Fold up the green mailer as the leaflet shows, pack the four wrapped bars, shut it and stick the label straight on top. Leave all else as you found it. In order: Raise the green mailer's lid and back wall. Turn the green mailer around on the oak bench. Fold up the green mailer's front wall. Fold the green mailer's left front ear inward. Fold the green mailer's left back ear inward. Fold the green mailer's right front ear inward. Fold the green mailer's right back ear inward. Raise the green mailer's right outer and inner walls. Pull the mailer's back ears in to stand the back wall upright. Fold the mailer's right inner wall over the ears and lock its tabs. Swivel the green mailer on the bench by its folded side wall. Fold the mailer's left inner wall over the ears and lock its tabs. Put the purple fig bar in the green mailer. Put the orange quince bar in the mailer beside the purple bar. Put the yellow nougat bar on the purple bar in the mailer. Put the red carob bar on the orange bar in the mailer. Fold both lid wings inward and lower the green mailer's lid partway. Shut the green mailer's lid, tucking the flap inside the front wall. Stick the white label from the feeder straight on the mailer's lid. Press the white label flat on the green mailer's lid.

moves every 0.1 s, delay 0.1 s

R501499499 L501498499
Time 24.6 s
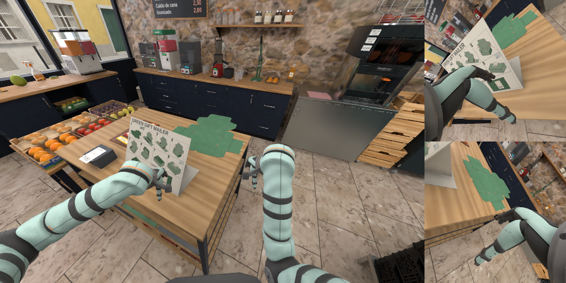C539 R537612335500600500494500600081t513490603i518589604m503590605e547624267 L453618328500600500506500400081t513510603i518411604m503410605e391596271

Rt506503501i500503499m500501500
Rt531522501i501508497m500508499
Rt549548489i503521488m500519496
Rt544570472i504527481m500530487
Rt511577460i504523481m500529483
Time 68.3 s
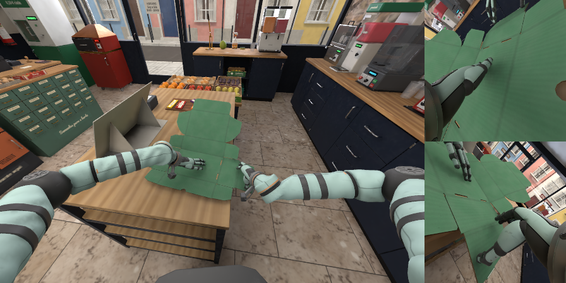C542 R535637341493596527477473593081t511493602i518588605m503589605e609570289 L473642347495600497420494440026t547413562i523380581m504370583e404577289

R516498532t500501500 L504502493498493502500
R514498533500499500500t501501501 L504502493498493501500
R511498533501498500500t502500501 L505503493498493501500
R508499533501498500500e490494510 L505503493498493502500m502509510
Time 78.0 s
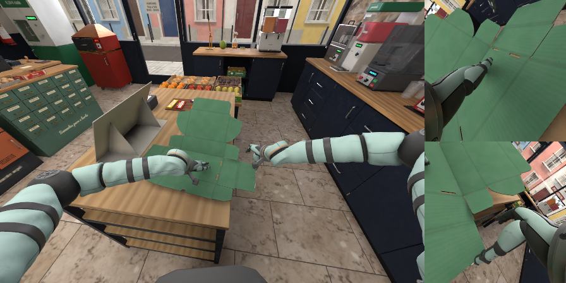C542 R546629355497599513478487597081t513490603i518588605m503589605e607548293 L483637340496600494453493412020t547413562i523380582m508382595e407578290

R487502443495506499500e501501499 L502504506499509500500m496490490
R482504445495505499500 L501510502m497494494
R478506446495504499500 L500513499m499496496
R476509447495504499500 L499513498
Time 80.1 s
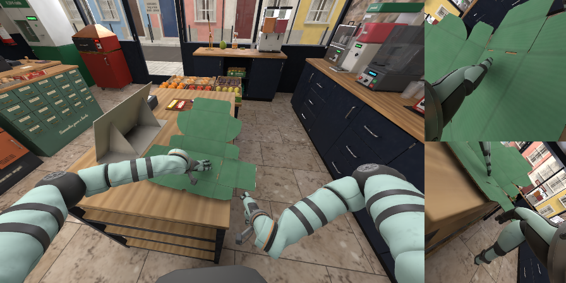C542 R533647308498597522493478597081t513490603i518588605m503589605e600576295 L485642344497600496443495418026t547413562i522380582m504369582e410581291

Li501500500m500510511
Lm500511511
Lm500511511
Li500500499
Li500499498m500512512
R504498506500499500500 Li500499499
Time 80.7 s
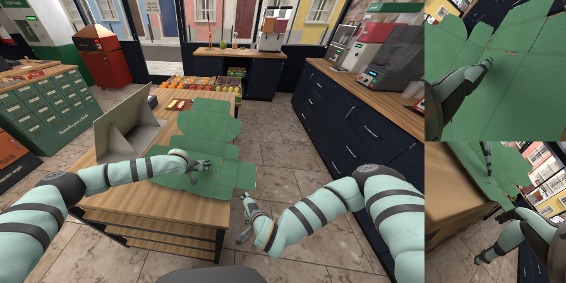C542 R533647308498597522493478597081t513490603i518588605m503589605e600576294 L485642344497600496443495418026t547413562i523380582m503370584e409581291

R511498514500498500500 Li499500500
R514499517500497500500 Lm501513513
R515499516500496500500
R517498518500494500500m500502500e509475499 Lm501513513
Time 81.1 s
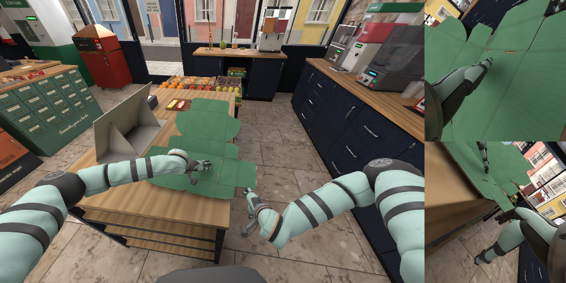C542 R538647314497597522489478597081t513490603i518588605m504588605e603571294 L485642344497600496443495418026t547413562i522380582m503370584e409581291

R519498522500493500500e510472498
R520498526500493500500e509475496
R521498530500492500500m500503499 Lm501513512
R519499532500491500500 Lm501513512
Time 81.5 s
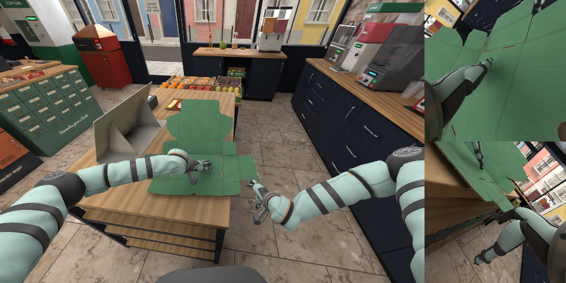C542 R546647324495597522479477595081t513490603i518588605m504588606e607560293 L485642344497600496443495418025t547413562i522380581m503371585e409581291

R517499532500491500500m499503499
R515498533500492500500m499503499e499488501
R512497535500492500500m499503499
R509498535500491500500
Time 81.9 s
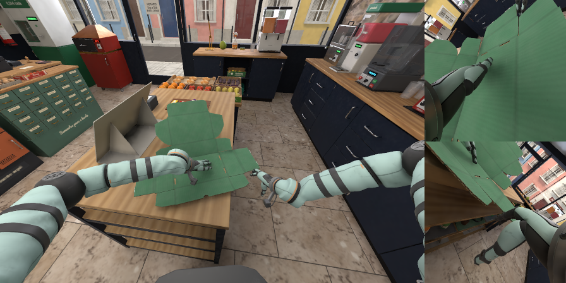C542 R553647339492597521466477591081t513490603i518588605m504589605e609553292 L485642344497600497443495418025t547413562i522380581m503371586e409581291

R507498535500491500500m499503500
R505499535500492500500
R502498536500492500500
R499498536500492500500 Lm502513511
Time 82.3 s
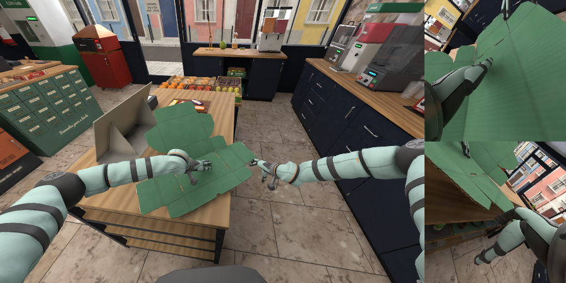C542 R556647355489597520454478586081t513490603i518588605m503590605e608554293 L485642344497600497443495418025t547413562i522380581m503371586e409581291

R497498535500492500500m500502499
R495498533501492500500m501502499
R494498530501492500500 Lm502513512
R493498526500493500500m501502499 Lm503513512
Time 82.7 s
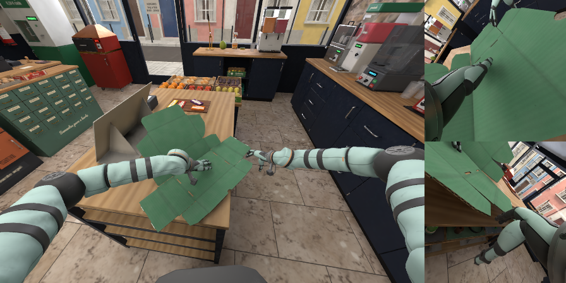C542 R555647370487597518443478579081t513490603i518588605m503590605e604562295 L485642344497600497443496418025t547413562i522380581m503372586e409581291

R493499521500495500500
R493499515501497500500
R494498511501498500500e490513503 Lm503512512
R496498506m500502500
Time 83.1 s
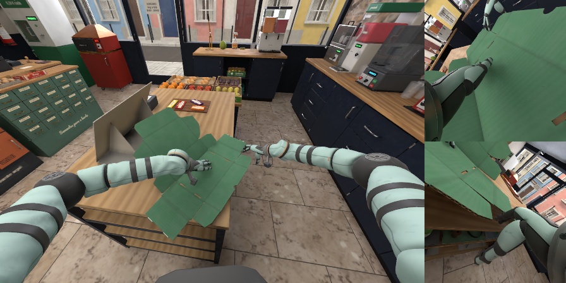C542 R552647378485597517438478575081t513490603i518588605m504590605e598570297 L484641344497600497443496418025t547413562i522380581m503372586e409581291

R498499502 Lm502512511
Lm502511511
hold
hold
Lm503511510
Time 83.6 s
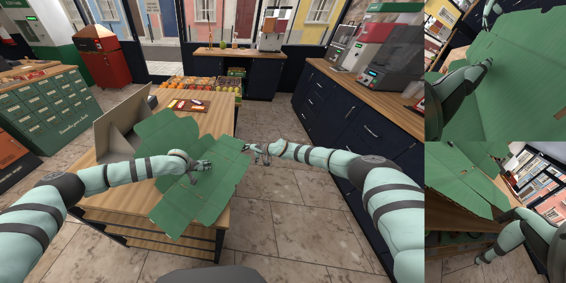C542 R552647380485597517437477574081t513490603i518588605m503590605e597572298 L484641344497600497443496418025t547413562i522380581m504371586e409581291

Lm503512511
Rm500501499
Lm502511510
hold
Lm502512510
hold
hold
Lm502511511
Rm500503500
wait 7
Rm500501499
hold
hold
hold
hold
hold
R507494496 L500489497
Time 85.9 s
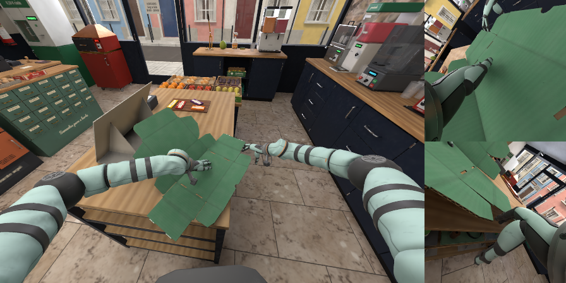C542 R552647380485597517437477575081t513490603i518588605m503589605e597572298 L484641344497600497443495418025t547413562i522380581m504371586e409581291

R515487493 L501475495
R513472491 L499471490498502500500m501509507
R507458490m500499500 L495475482501503498500m499496496
R499454486500498499500m500499501 L489482472504506496500m498492493
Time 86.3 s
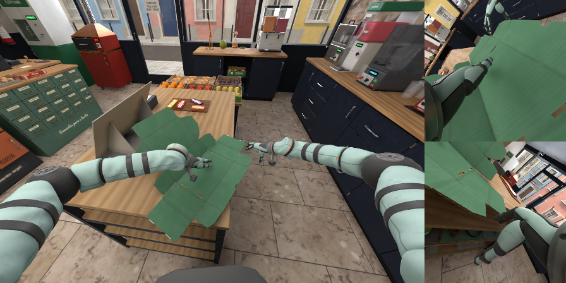C543 R556641377485597517437477575081t513490603i518588605m503591605e602566294 L484634341496600495442494418019t547413562i522380581m506382596e407576290

R492458480499496499500 L483489464505509494500m498490492
R483465471498494499500 L480494460505510494500m499493493
R475471464498492499500 L480495459506510493500
R472474460498490499500 L481495459506510493500m500498497
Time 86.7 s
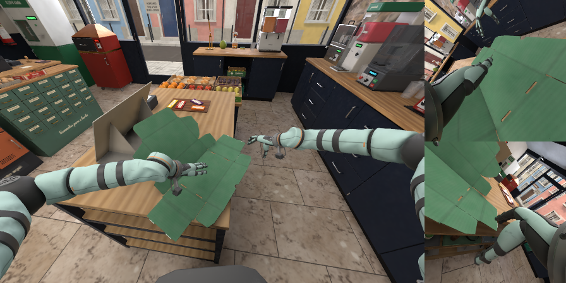C542 R554624369485598517433478571081t513490603i518588605m503590605e607547293 L479628328504600503433504426025t547413563i522380581m504372588e393575282

R471475458498489499500 L481495459506510493500m500498497
R471476458498490499500 L481495459505510493500
R471476458498490499500 L481496459506510493500
R470475458498489498500 L481496459506510493500
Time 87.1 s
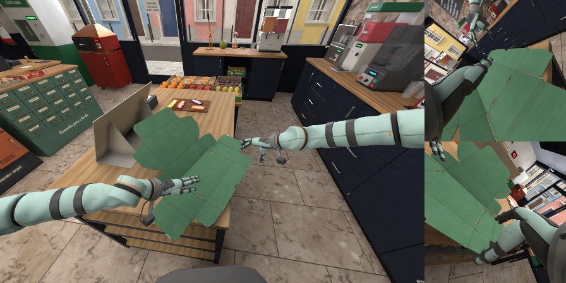C542 R542613352485598513424480561081t513490603i518588605m503590605e606530290 L471626310515598511424519438024t547413562i522380581m504373589e378574265

R472477460498490498500 L482496462505510494500
R483486475499494499500 L489497476503506496500
R495495491
L501499499500501500500
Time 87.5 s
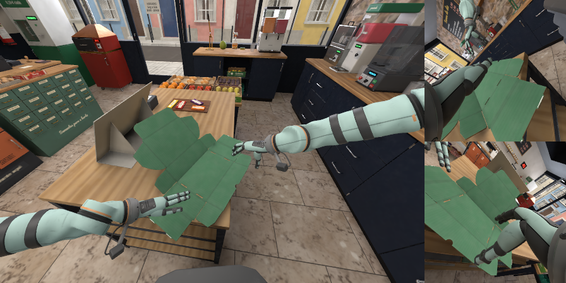C542 R532604337486598510416482552081t513490603i518588605m503590605e602518289 L465625296525595516419530449024t547413563i522380581m504373589e371569250

hold
hold
hold
hold
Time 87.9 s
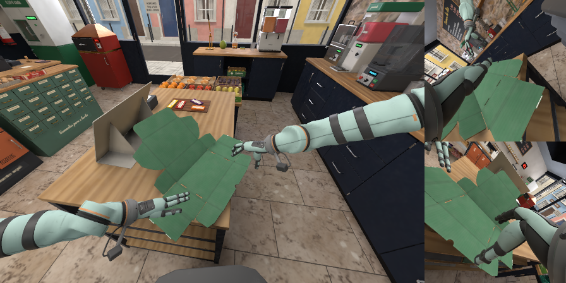C542 R531605336485598509416483551081t513490603i518588605m503590605e601518288 L464625296525595516419530450024t547413563i522380581m504373589e370568249

R499498498
R499498498 L500498498
hold
R500498499
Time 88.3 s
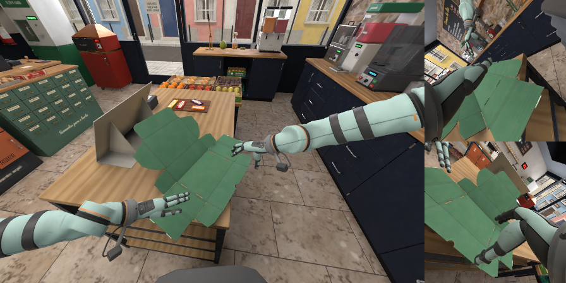C542 R531604336485598509416483551081t513490603i518588605m503590605e602517288 L464625296525595516419530450024t547413563i522380581m504373589e370568250

hold
hold
B500499501
B499493507
B496483518
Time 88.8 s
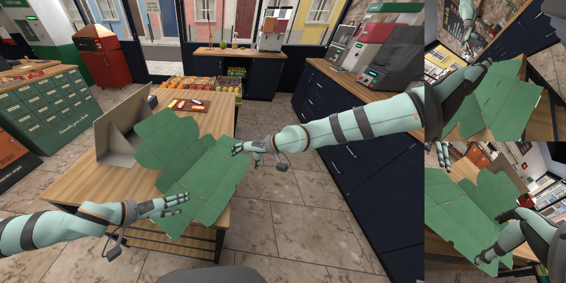C542 R531604336485598509416483551081t513490603i518588605m503590605e602517288 L464625295525595516419530450024t547413563i522380581m504373588e370568249

B494470530
R506499497500500501500 B493459541
B491450551
B490443558
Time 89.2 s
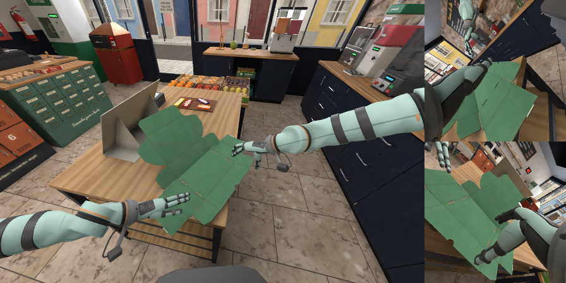C542 R532604336486599509416483551081t513490603i518588605m503590605e606517289 L466625295526595516419531450024t547413563i522380581m504373588e375568247

B490439562
B490439563
B491440561
B491444557
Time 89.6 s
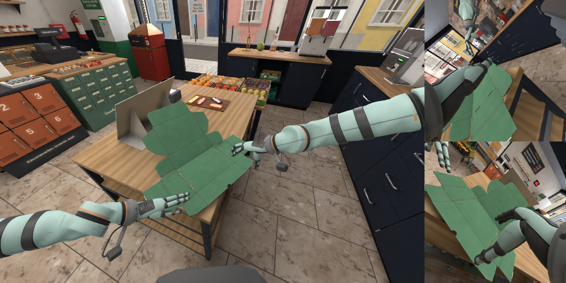C542 R531604337485598509416482551081t513490603i518588605m503590605e601517289 L464624296525595516419530450024t547413563i522380581m504373588e369568250

B492452550
B493461540
B494472528
B497484516
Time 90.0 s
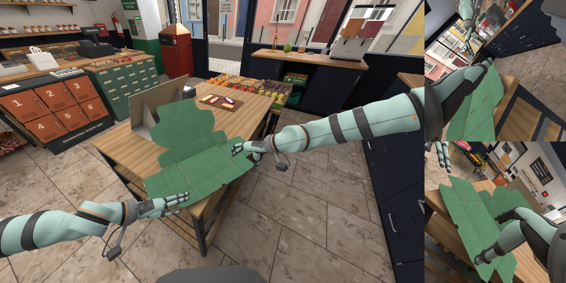C542 R530604337485598509416482551081t513490603i518588605m503590605e600517289 L464624296525595516419530450024t547413563i522380581m504373588e368568250

B500493508
B504491511
B508480522
B513468534
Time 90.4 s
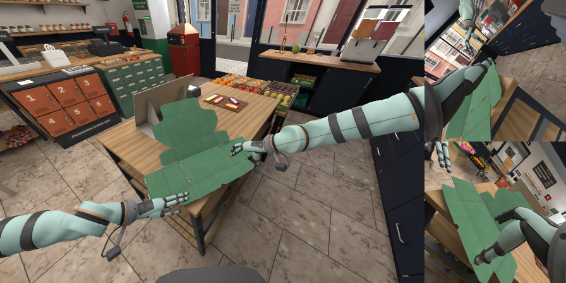C542 R531604337486599509416483551081t513490603i518588605m503590605e602517289 L464625296526595516419530450024t547413563i522380581m504373588e371568250

B517459545
B521451554
B523446560
B525444563
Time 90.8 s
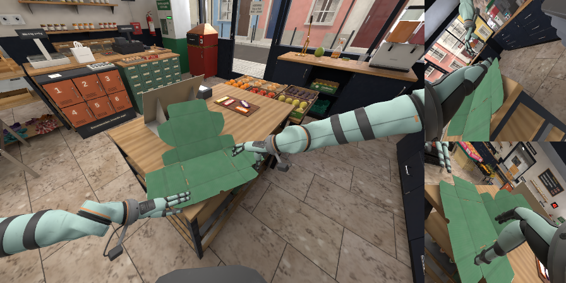C542 R532604337485598509416483551081t513490603i518588605m503590605e605518292 L465624296525595516419530450024t547413563i522380581m504373588e373568249

B525444563
B524445561
B522449557
B519456549
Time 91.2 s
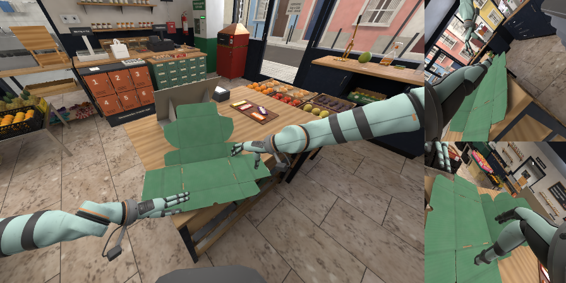C542 R531604336485598509416483551081t513490603i518588605m503590605e603517292 L464625296525595516419530450024t547413563i522380581m504373588e372568248

B515465539
Lm500498497 B510475527
B505487514
hold
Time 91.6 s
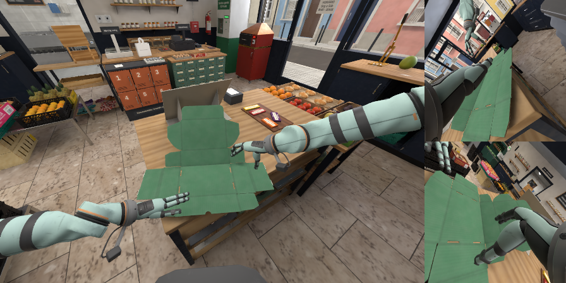C543 R530605336485598509416482551081t513490603i518588605m503590605e600517289 L463624295525596516419530450024t547413563i522380581m504372588e368567248

hold
Lm500498497
hold
R503500501
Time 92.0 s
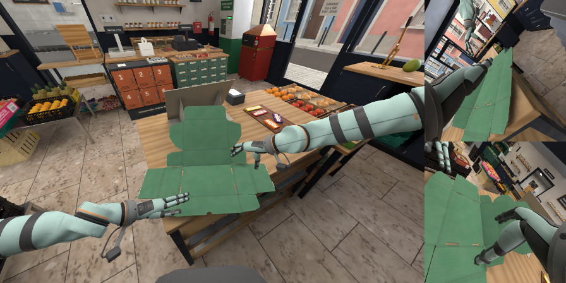C542 R531604336485598509416483551081t513490603i518588605m503590605e602517288 L465625296526595516419530450024t547413563i522380581m504373588e371568250

hold
hold
hold
hold
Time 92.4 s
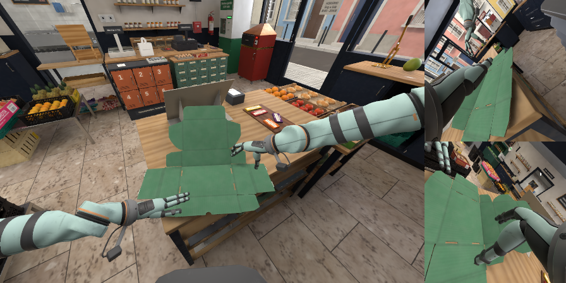C542 R531604336485598509416483551081t513490603i518588605m503590605e601517288 L464625295525595516419530450024t547413563i522380581m504373589e369568249

hold
hold
hold
hold
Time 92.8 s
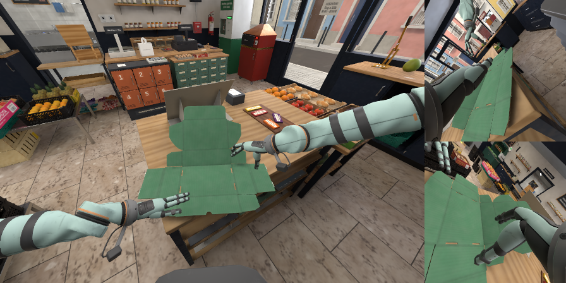C542 R531604336485598509416483551081t513490603i518588605m503590605e602517288 L464625296525595516419530450024t547413563i522380581m504373589e370568250

hold
R498498499501500501500
R494497501502499502500
R488495504504499504500
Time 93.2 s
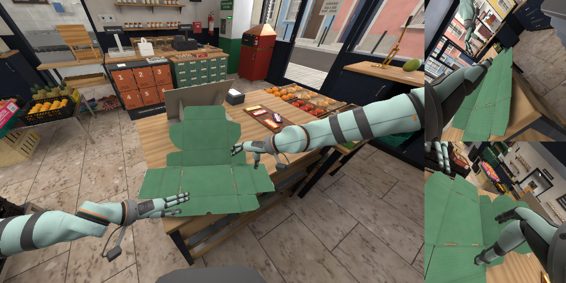C542 R530604336484598510416481551081t513490603i518588605m503590605e602518288 L464625296525595516419530450024t547413563i522380581m504373589e370568249

R481492508507499506500
R477490511509500507500e501516508
R476489514510501508500e503523509
R477489517511503508500e504526509
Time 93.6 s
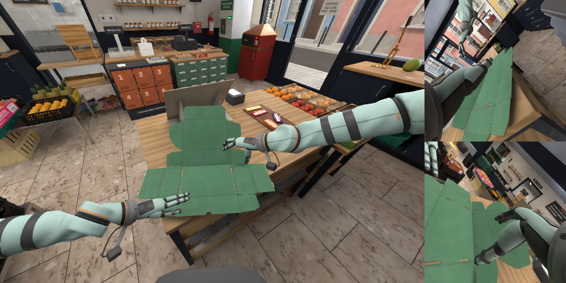C542 R521601341476595520418469548081t513490603i518588605m503590606e601522291 L464625296525595516419530450024t547413563i522380581m504373589e370568249

R480489519512506506500e504530509
R485491519510508503500e503533509
R492495518508510500500e503535507
R499500516504510497500e504537505
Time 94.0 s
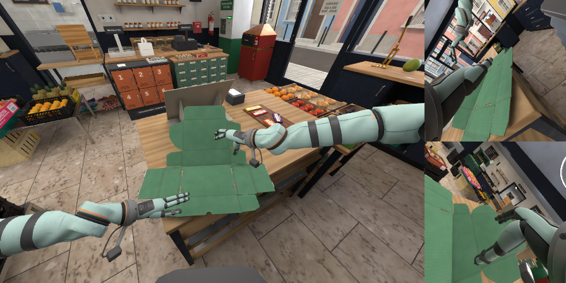C542 R513597350472589536425457549081t513490603i518588605m503590606e602533295 L464625295525595516419530450024t547413563i522380581m504373588e370568249

R505505511500508494500e506539502
R509510503495505491500e507540499
R511512495491501490500e506538497
R512513488489496491500e505536495
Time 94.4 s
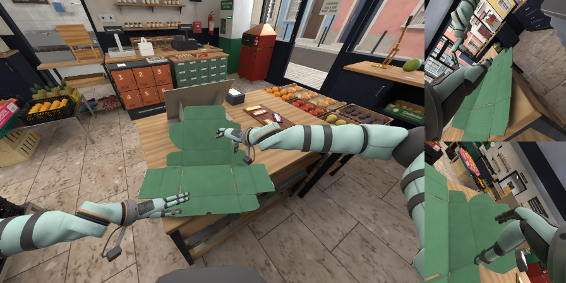C542 R515601354486593535426467558081t513490603i518588605m503590606e604549296 L464625295525595516419530450024t547413563i522380581m504373588e370568249

R511512483488492492500e506533493
R509508480488488495500e505529492
R508504479490486498500e505526491
R507501480492486500500e505522491
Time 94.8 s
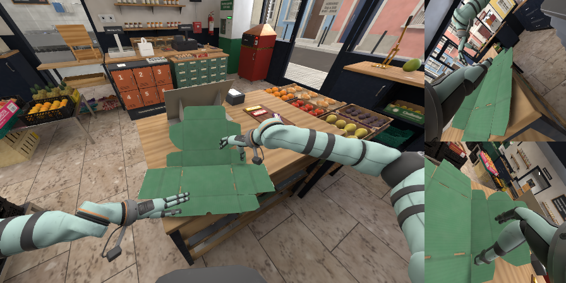C542 R520606346492598516415485551081t513490603i518588605m503590606e607563292 L464625295525595516419530450024t547413563i522380581m504373588e370568249

R505499482493487502500e504518492
R504497485495489503500e502513494
R503497490497492502500e501509496
R502497495499496501500e500505498
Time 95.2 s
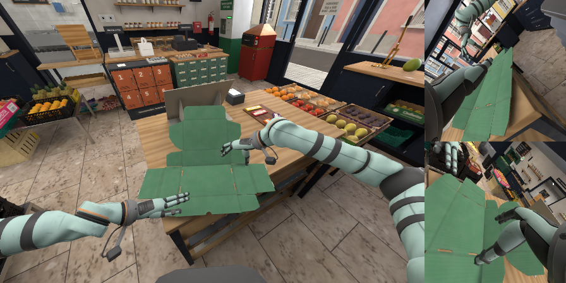C542 R522606339488599506408486536081t513490603i518588605m503590606e609571289 L464625295525595516419530450024t547413563i522380581m504373588e370568249

R500498498
hold
hold
hold
hold
